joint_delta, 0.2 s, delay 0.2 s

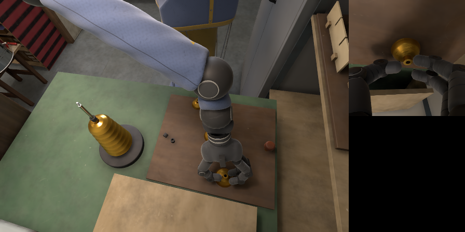R joints 113 19 -120 94 -52 -3 80, 937 -3 980, 44 12 -89, 5 99 16, 19, tips 0 -21 159, 15 21 160, -15 20 160. Torso joints 652. Base. Camera 1039 -103 1624, -47 -7 -88, 5 99 -10

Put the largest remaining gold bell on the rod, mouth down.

R500500500500500500500488t500504500i500493500m500494500 B500500500
